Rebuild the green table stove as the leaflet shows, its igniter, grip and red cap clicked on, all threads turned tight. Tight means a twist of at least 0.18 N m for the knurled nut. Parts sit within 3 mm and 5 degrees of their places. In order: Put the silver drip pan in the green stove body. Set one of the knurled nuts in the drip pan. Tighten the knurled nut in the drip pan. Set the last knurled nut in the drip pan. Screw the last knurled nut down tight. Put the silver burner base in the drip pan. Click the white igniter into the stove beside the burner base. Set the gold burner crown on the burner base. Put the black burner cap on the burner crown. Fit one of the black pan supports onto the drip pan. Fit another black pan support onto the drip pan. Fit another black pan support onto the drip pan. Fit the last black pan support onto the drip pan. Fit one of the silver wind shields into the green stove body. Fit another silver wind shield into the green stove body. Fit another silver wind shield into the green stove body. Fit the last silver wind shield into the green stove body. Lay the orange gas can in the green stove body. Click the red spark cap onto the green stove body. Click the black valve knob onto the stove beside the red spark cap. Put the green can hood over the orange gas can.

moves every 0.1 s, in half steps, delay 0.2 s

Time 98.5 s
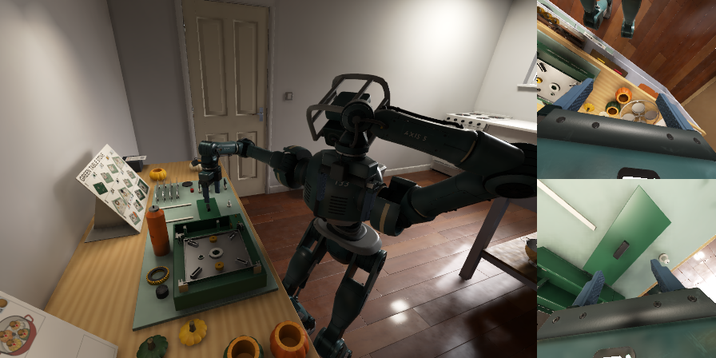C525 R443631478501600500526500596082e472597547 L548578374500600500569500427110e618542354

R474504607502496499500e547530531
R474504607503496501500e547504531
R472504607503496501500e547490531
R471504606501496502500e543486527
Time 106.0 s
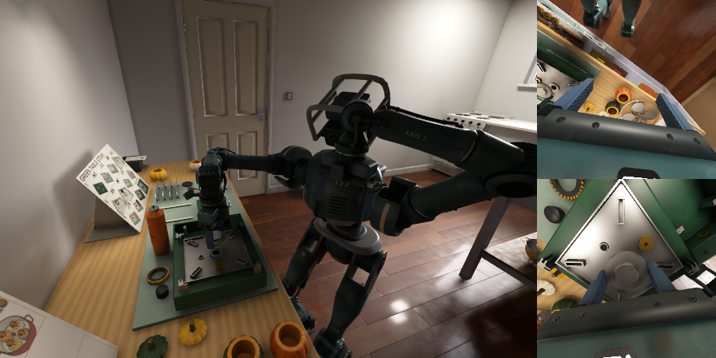C525 R464626400501600501515499599066e452586472 L548578374500600500569499427110e618542355

R500506500
R500502500
hold
hold
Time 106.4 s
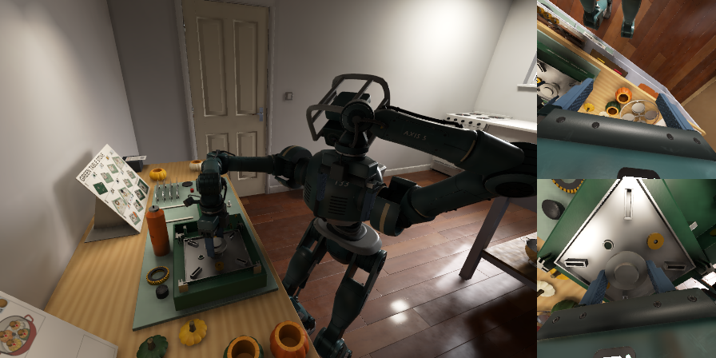C525 R465630397501600500515500599066e452587470 L548578374500600500569499427110e618542355

R500498500
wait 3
R500502500
R498506501
R498508501498502501500
R498510501
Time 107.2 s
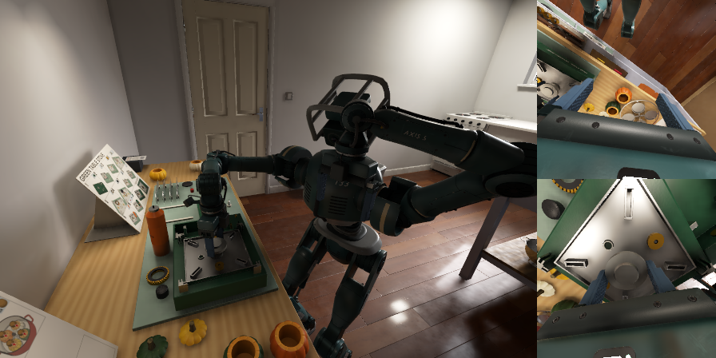C525 R465630397501600500515500599066e452588470 L548578374500600500569499427110e618542355

R500510500
R500510500
R500510500
R500510500
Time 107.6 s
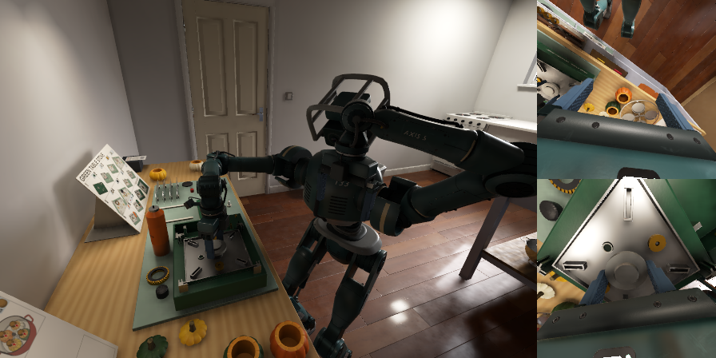C525 R465633397501600499516501599066e452589471 L548578374500600500569499427110e618542355

R500506500
hold
hold
R500502500500500500511
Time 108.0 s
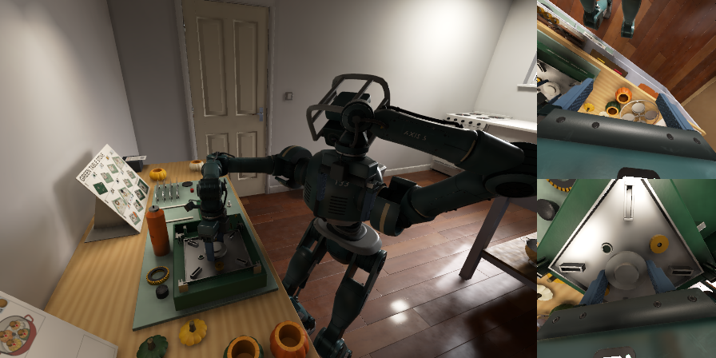C525 R465634397501600499516501599066e452590471 L548578374500600500569499427110e618542355

hold
hold
hold
hold
hold
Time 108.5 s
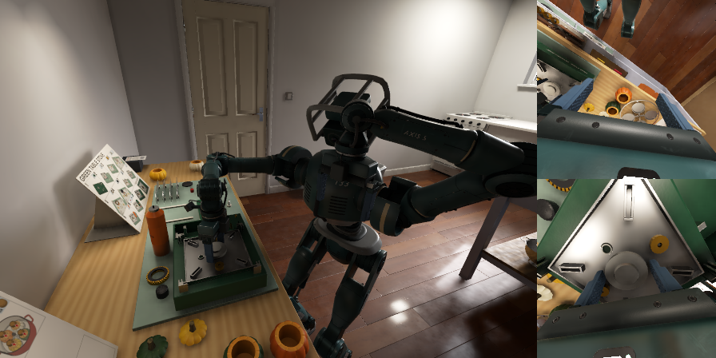C525 R465635397501600499516501599077e452590471 L548578374500600500569499427110e618542355

R501488502
R501476502
R500468504500498500500
R500468509
R496474526500496500500
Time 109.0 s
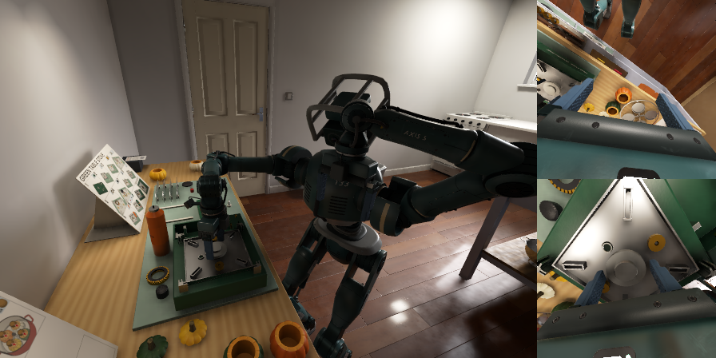C525 R465631397501600499516501599077e452589471 L548578374500600500569499427110e618542355

R497484546500494500460
R495492566502492499460
R494496582502490499460
R492500594500488500460
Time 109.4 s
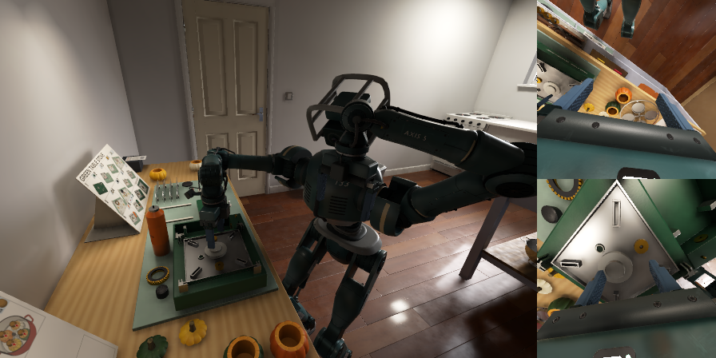C525 R464626405501600499512501599071e451586476 L548578374500600500569500427110e618542355

R491504601500486500500
R492506603502484499500
R492508603502484499500
R490508603502484499500
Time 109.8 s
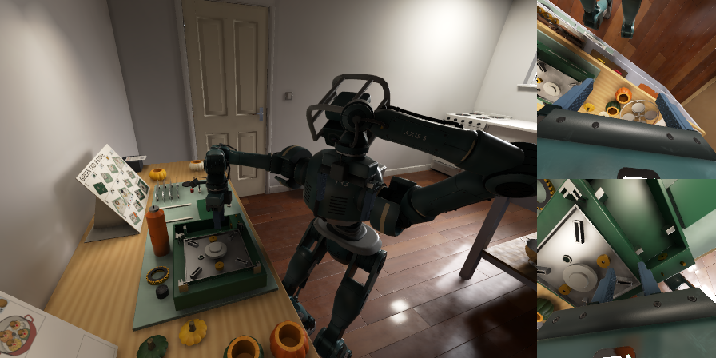C525 R462627426501600499502501600036e449588496 L548578374500600500569500427110e618542355

R490508603502482499500
R492506603500482500500
R492508603500484500500
R492508603503484501500
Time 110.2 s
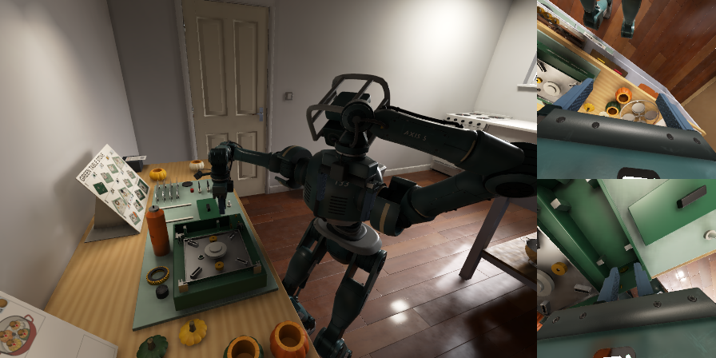C525 R460628449501600500489500599027e454592519 L548578374500600500569500427110e618542355

R490508603503484501500
R490510603502484499500
R492514603500484500500
R493520596500486500500e583514572
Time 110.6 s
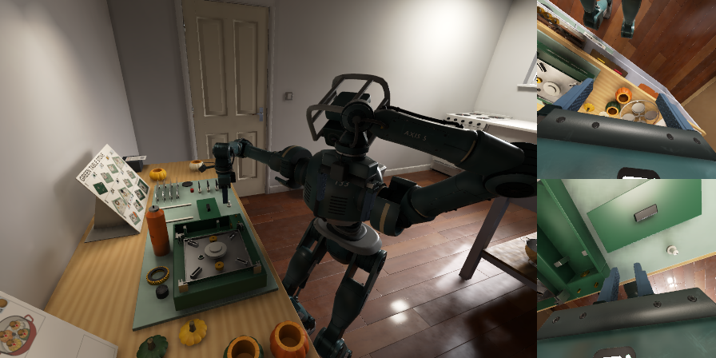C525 R458630472500600500477500597027e467594541 L548578374500600500569500427110e618542355

R493524587502488499500e577516557 Le499502503
R493530567502490499500e567512542
R496534548501492502500
R497532528
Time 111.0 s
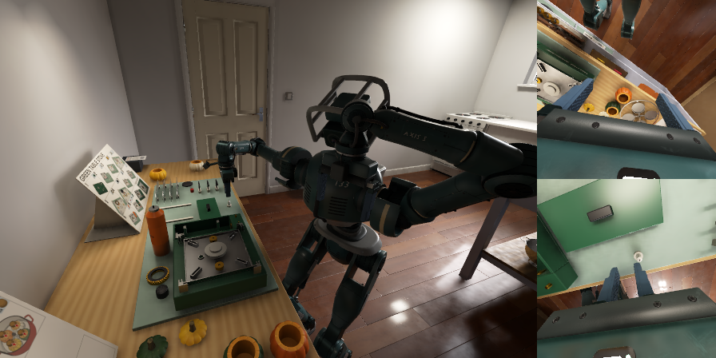C525 R457635492500600500467500594027e485597557 L548578374500600500569499427110e618542355

R499526512500498500500
R499516503
R500508500
hold
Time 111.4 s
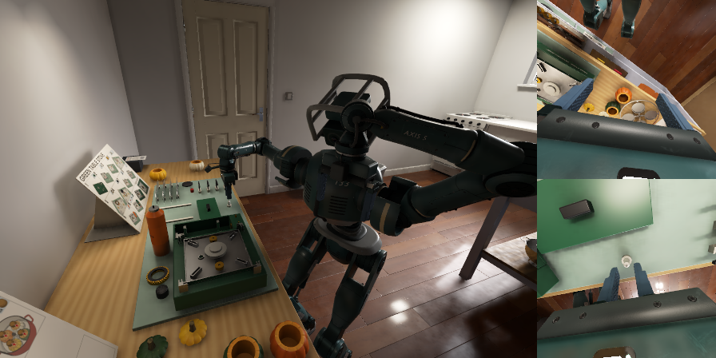C525 R457641497500600500464500593027e493597562 L548578374500600500569499427110e618541355

hold
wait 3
R499508498
R500518500
R501526502502500499500
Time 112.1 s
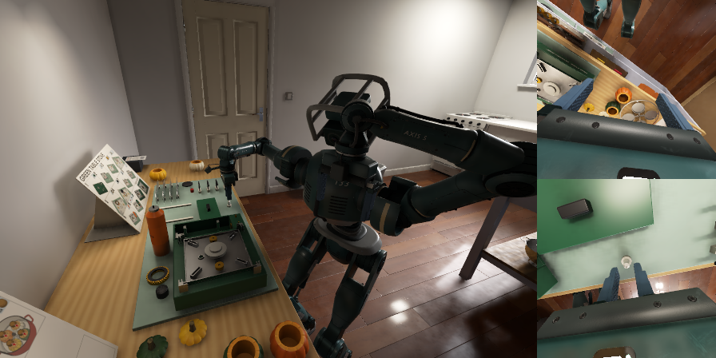C525 R457642497500600500464500593027e493597562 L548578374500600500569499427110e618541355

R500530500
R500528500
R500520500
R500510500
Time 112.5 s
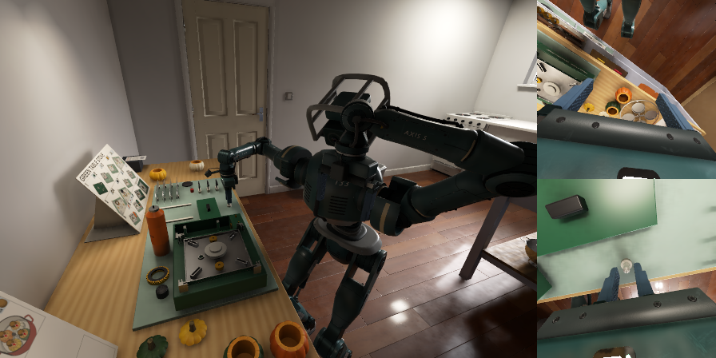C525 R457647497501600501464500593027e493597562 L548578374500600500569499427110e618541355

hold
hold
R500500500500500500473
hold
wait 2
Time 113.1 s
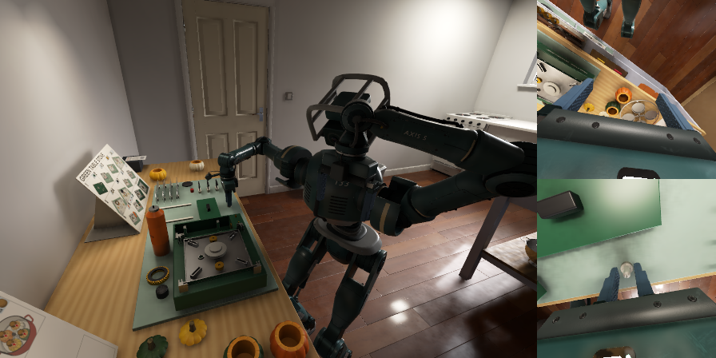C525 R457650497500600501464500593027e494596562 L548578374500600500569499427110e618541355

hold
hold
hold
hold
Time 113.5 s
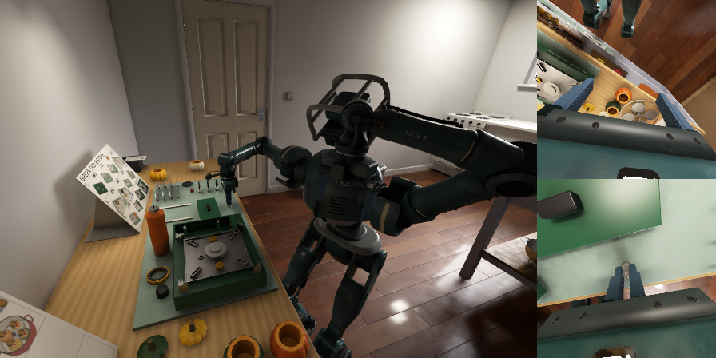C525 R457650497500600501464500593011e494596562 L548578374500600500569499427110e618541355

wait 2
R500488500
R500474500
R500468491
R499466478
R499466459
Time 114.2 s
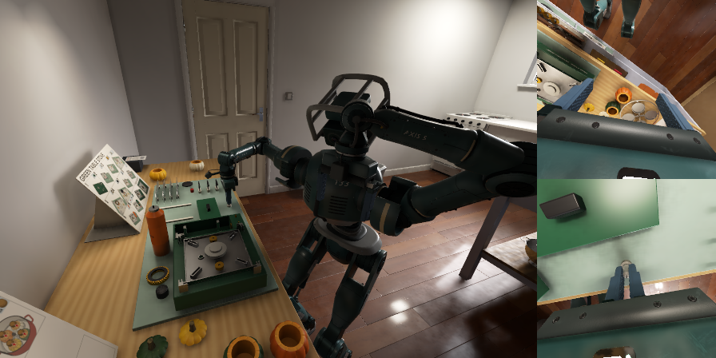C525 R457647497500600501464500593010e494596562 L548578374500600500569499427110e618541355

R498468439
R497470418
R498470404
R497472398
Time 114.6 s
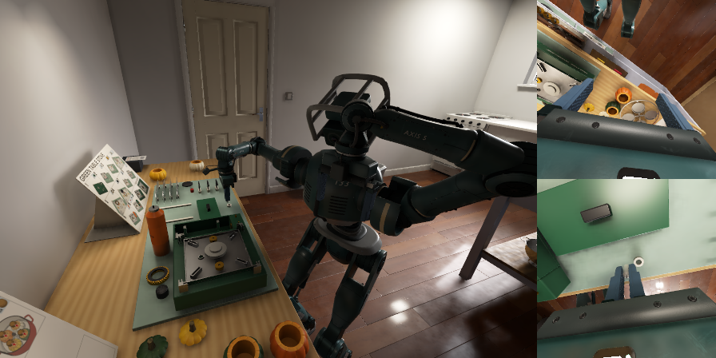C525 R456640488500600501464499593010e484596557 L548578375500600500569499427110e618541355

R498474395
R497474393e430486405
R496474394e439482400
R496474394e450480400
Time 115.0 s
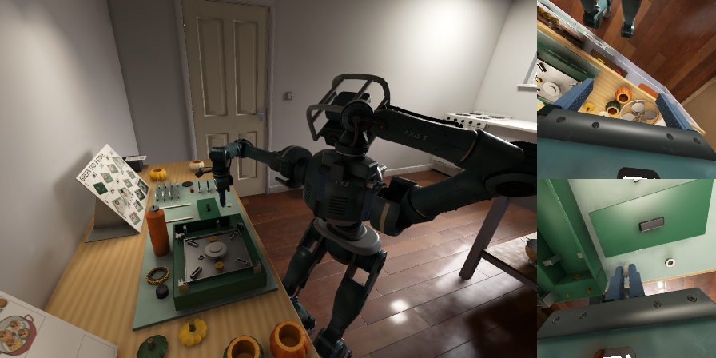C525 R456633466501600501464499593010e465594539 L548578374500600500569499427110e618541355

R497476393
R497476393
R498474395
R496474396
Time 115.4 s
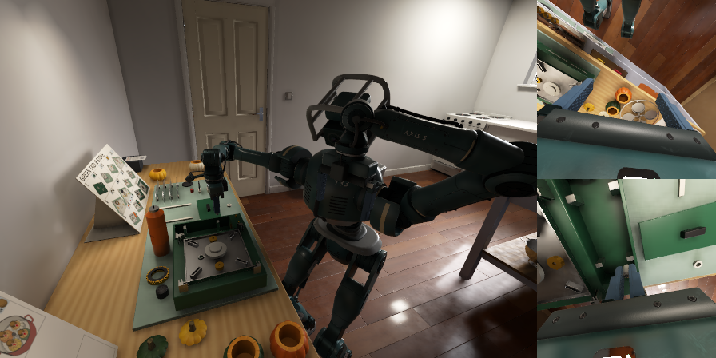C525 R455628443501600501464499593010e453590515 L548578374500600500569499427110e618542355

R496478394
R496484394
R496490396
R497502407
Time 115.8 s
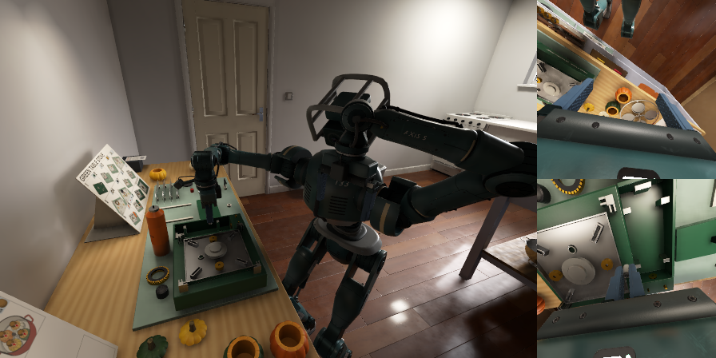C525 R454623422501600501464499593010e449586491 L548578374500600500569499427110e618541355

R496514420
R495528441
R496538462
R496538482
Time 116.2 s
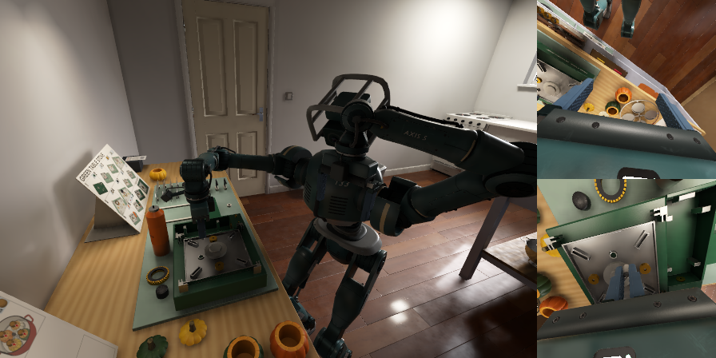C525 R454622398501600501464499593010e452584471 L548578374500600500569499427110e618541355

R498532495
R499520498
R500508500
hold
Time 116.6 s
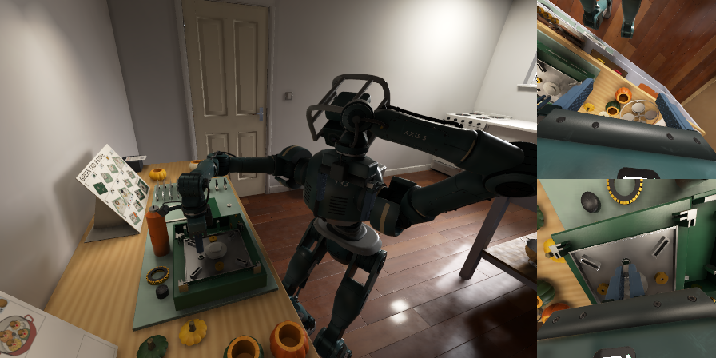C525 R454630393501600501464500593010e453588467 L548578374500600500569499427110e618542355

hold
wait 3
R500502500
R500508500
R500512500498500501500
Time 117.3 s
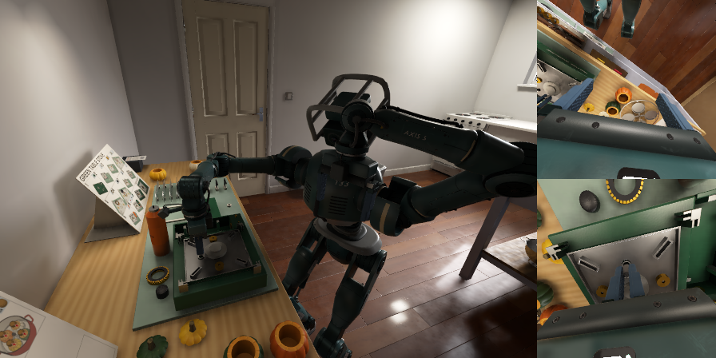C525 R454631393501600500464500593010e453588467 L548578374500600500569499427110e618542355

R500512500
R500510500
R500510500
R500510500
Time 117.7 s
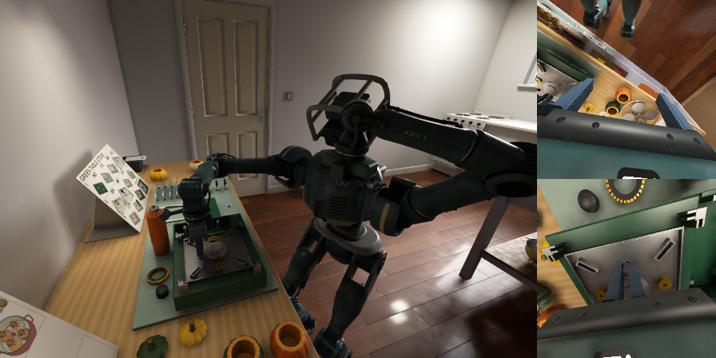C525 R454633393500600500464501593010e453589467 L548578374500600500569499427110e618542355

R498510501
R498514501
R498518501
R500524500
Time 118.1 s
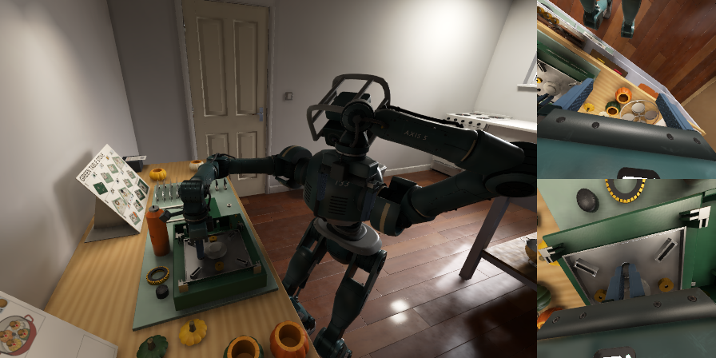C525 R454634393500600499464501593010e453590468 L548578375500600500569499427110e618541355

R497502499500500500500
hold
R500500500500500500500
hold
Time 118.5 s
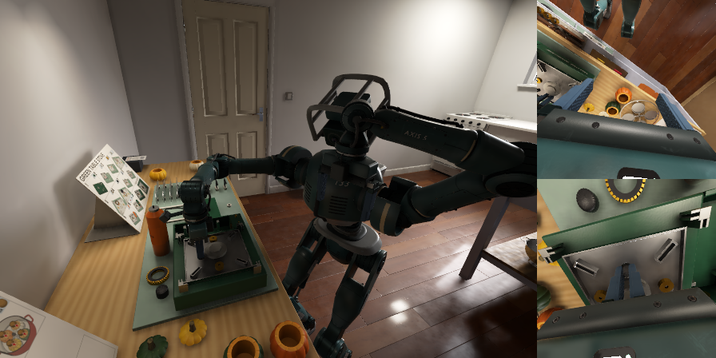C525 R454635393501600499464501593010e453590468 L548578374500600500569499427110e618542355

hold
hold
R500498500500500500500
hold
hold
R500496500
hold
hold
R500500500
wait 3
R500500500500500500511
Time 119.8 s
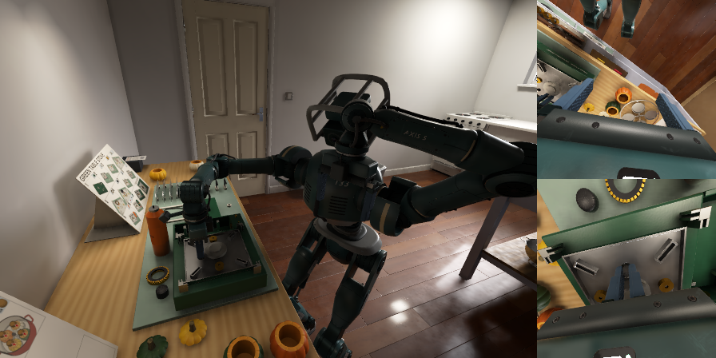C525 R454635393501600500464501593010e453590468 L548578374500600500569499427110e618542355

hold
hold
hold
hold
hold
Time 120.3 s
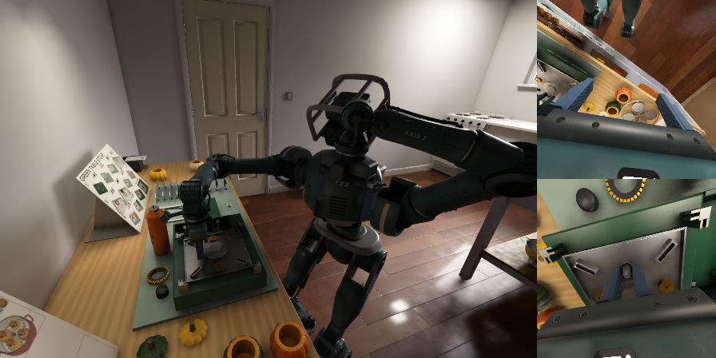C525 R454635393501600500464501593021e453590467 L548578374500600500569499427110e618542355

R500488500
R500474500
R497462499
R491460500500502500540
R477468497500506500540
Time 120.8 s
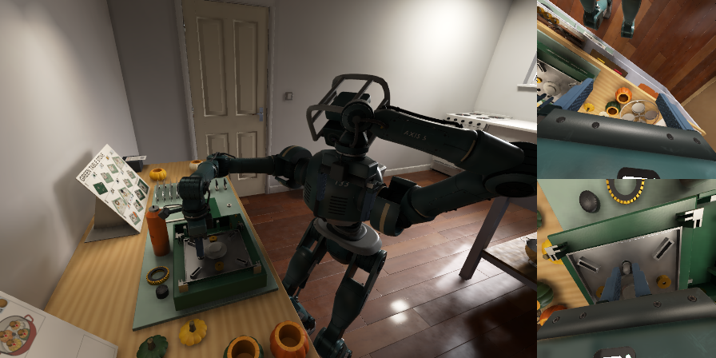C525 R454632393501600500464501593021e453589467 L548578374500600500569499427110e618542355

R460482494500508500540
R440498490500510500540
R424512488500512500537
R415526486501516502500
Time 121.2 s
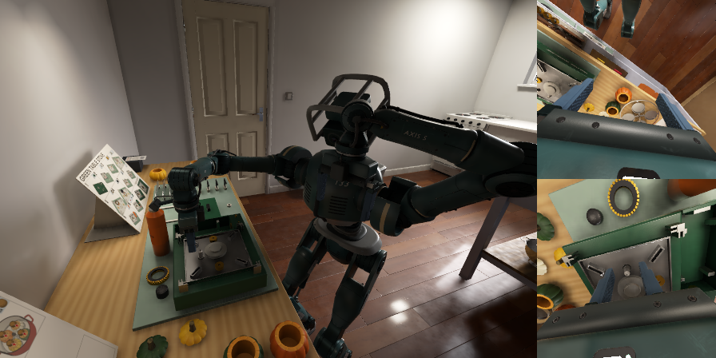C525 R447625392501600500468501595048e454586466 L548578374500600500569499427110e618542355

R412536485501518502500
R422548487500516500500
R436558490501514502500
R455560494501512502500
